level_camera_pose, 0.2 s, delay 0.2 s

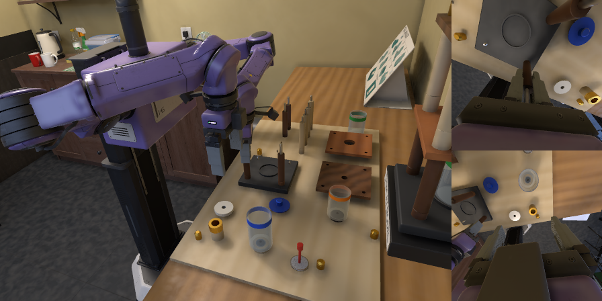R -34 364 558, 0 100 0, -39 0 -92, 94. L 8 512 774, 0 100 0, -11 0 -99, 19. Base. Camera 627, -6 53 85, 99 10 0
R492591389500600500461500408094 L502628444500600500489500401019 B500500500

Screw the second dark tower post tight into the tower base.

R492591390 L502628444500600500407500462000
